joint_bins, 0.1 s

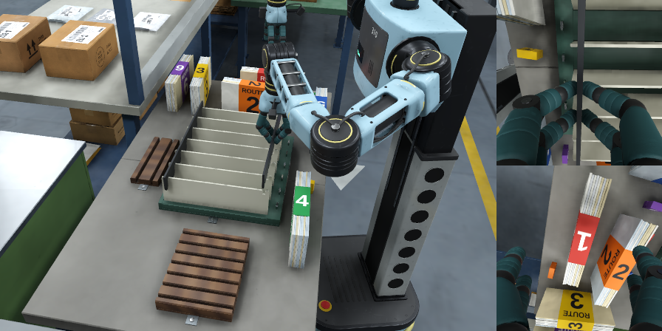R joints 81 99 -71 137 98 -95 -51, 312 -345 182, 0 0 -100, 0 100 0, 112, tips 19 -66 131, 19 66 131, -19 66 131, -19 -66 131. L joints 73 38 -76 122 -99 100 67, 364 90 122, -1 0 -100, 97 -26 -1, 0, tips 19 8 130, 19 -7 131, -19 -8 130, -19 8 131. Torso joints 735. Base. Camera 533 1074 811, -8 -78 -62, -100 8 2

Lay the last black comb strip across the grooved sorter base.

128 128 128 128 128 128 128 255 128 128 128 128 128 128 128 128 128 128 128 128 125 129 125 128 124 125 129 0 128 128 128 128 128 128 128 128 128 128 128 128 128 128 128 128
